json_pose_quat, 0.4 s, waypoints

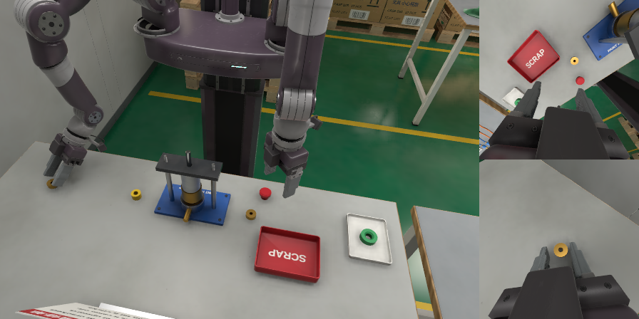R 409 -421 855, 59 -39 -71, -54 -84 2, 42. L 417 223 1018, 0 0 -100, -77 -64 0, 70. Base. Camera 935 196 1596, -69 -10 -71, -18 98 5
{"right": {"position": [0.409, -0.421, 0.855], "rotation": [0.115, 0.889, -0.255, 0.362], "gripper": 0.042}, "left": {"position": [0.417, 0.223, 1.018], "rotation": [0.000, -0.904, 0.427, 0.001], "gripper": 0.070}, "base": [0.000, 0.000, 0.000]}

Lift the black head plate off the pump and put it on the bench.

{"right": {"position": [0.408, -0.374, 0.908], "rotation": [0.114, 0.932, -0.136, 0.316], "gripper": 0.076}, "left": {"position": [0.417, 0.223, 1.019], "rotation": [0.000, -0.904, 0.427, 0.000]}}
